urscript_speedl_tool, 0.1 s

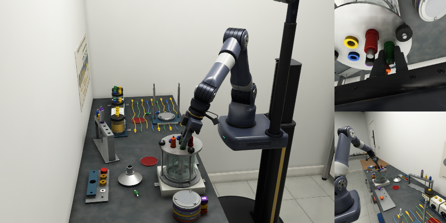R 68 635 1162, -35 94 -5, 14 1 -99, 19. Base. Camera 1713, 0 39 92, 100 0 0

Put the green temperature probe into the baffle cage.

speedl(in_tool([0.000, 0.000, 0.000, 0.00, 0.00, 0.00]), a=5)
rq_move(186)
set_base([0.000, 0.000, 0.00])
